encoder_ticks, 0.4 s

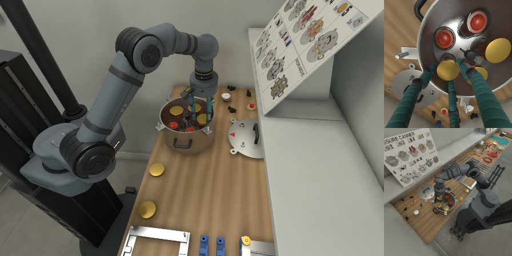R joints 11 -75 41 76 -21 75 -59, 401 363 114, 0 0 -100, -98 -22 0, 65. Torso joints 711. Base. Camera 597 -248 712, -27 65 -72, 94 34 -4
2172,1189,2509,2918,1810,2896,1380,65,711,0,0,2048

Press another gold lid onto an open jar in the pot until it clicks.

2167,1195,2502,2915,1806,2908,1375,65,711,0,0,2048
